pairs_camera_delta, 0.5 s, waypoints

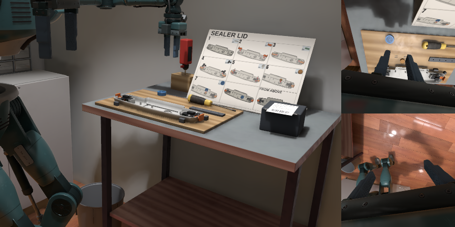R -212 -126 695, -4 95 30, -12 29 -95, 110. L 3 -235 1426, -4 95 30, 72 24 -66, 36. Base. Camera 384, 4 -95 -30

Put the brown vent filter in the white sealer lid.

R: position x=+0 y=+0 z=+0 | L: position x=-45 y=+153 z=-61 rotation rx=-0.3 ry=+2.0 rz=+0.5 | base forward=+0 left=+0 turn_left=+0.0
